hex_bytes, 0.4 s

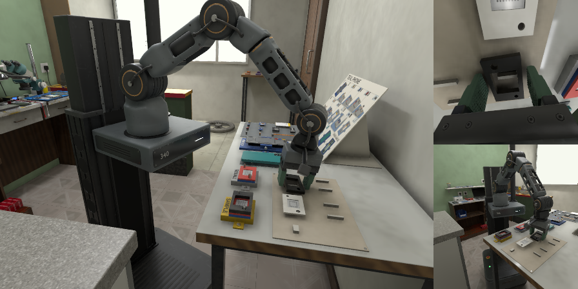R 223 363 646, -11 99 9, -99 -11 6, 63. Base. Camera 386, 0 37 93, 100 -1 0

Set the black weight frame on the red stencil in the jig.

7FF7FE80380080180180E800800800
